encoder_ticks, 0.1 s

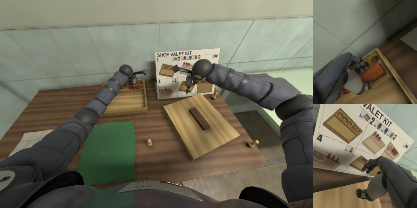R joints 77 38 -79 103 46 -84 73, 599 -150 153, 0 0 -100, 99 -17 0, 53, tips 15 13 124, 24 81 125, 6 81 125, -10 40 66, -22 39 59. L joints 50 19 -38 69 19 -73 38, 711 209 50, 1 0 -100, -98 -20 -1, 29, tips 16 -22 124, 24 -66 125, 7 -66 126, -10 -43 56, -22 -42 50. Torso joints 680. Base. Head 4 52. Camera 126 5 584, 61 4 -79, 7 -100 0
2927,2482,1150,3216,2566,1090,2882,53,15,13,124,24,81,125,6,81,125,-10,40,66,-22,39,59,2619,2268,1619,2829,2261,1221,2475,29,16,-22,124,24,-66,125,7,-66,126,-10,-43,56,-22,-42,50,680,0,0,2048,2093,2639

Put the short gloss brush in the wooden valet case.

2927,2482,1150,3216,2566,1090,2882,44,15,17,124,24,77,125,6,77,125,-10,40,66,-22,39,59,2619,2268,1619,2830,2261,1221,2476,16,16,-21,124,24,-67,125,7,-67,126,-11,-42,56,-22,-41,51,680,0,0,2048,2093,2639
